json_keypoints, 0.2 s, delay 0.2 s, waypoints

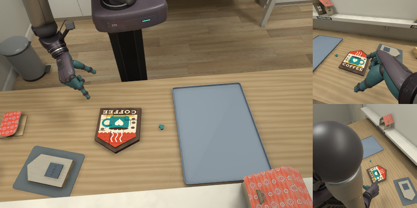R 316 -159 148, 12 55 -82, 98 -21 0, 72, tips 16 -12 123, 15 105 124, 6 43 74, -10 40 66, -21 39 60. Base. Camera 856 9 750, -55 7 -83, 19 98 -4
{"arm": {"points": [301.2, -225.0, 246.7, 270.9, -149.2, 147.6, 360.4, -168.4, 147.8], "thumb": [15.6, -12.2, 122.7], "index": [15.1, 105.4, 123.8], "middle": [6.3, 43.3, 74.2], "ring": [-9.8, 40.3, 65.6], "little": [-21.4, 39.0, 59.8]}, "base": [0.0, 0.0, 0.000]}

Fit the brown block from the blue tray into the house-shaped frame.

{"done": true}
